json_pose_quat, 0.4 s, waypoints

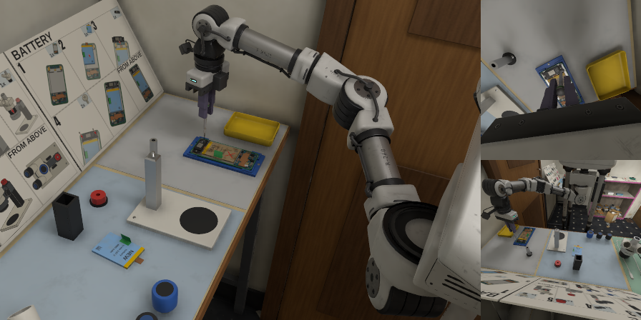R 794 -281 965, 0 -1 -100, -5 -100 1, 14. Base. Camera 281 562 1577, 34 -72 -61, -86 -50 10
{"arm": {"position": [0.794, -0.281, 0.965], "rotation": [0.003, 1.000, -0.023, 0.000], "gripper": 0.014}, "base": [0.000, 0.000, 0.000]}

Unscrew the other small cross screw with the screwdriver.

{"arm": {"position": [0.795, -0.282, 0.964], "rotation": [0.000, 0.902, 0.432, 0.000], "gripper": 0.000}}
